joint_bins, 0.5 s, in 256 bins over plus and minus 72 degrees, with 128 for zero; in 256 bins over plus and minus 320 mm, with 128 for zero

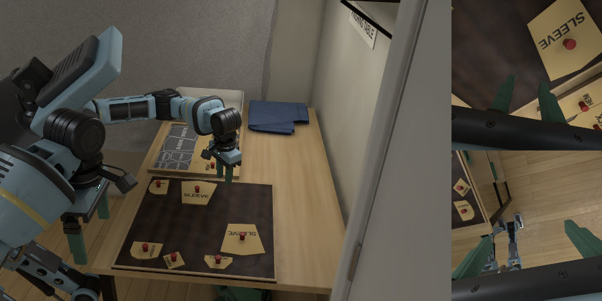R joints 158 62 -82 116 -56 116 -117, 372 -304 296, 0 0 -100, 0 -100 0, 110. L joints 118 36 -77 87 83 -103 -91, 583 226 79, 0 7 -100, -64 77 5, 35. Torso joints 317. Base. Camera 635 -852 809, -4 86 -50, 100 6 3

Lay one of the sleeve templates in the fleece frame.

127 128 128 129 128 127 128 255 131 90 126 91 125 133 122 82 129 128 128 128
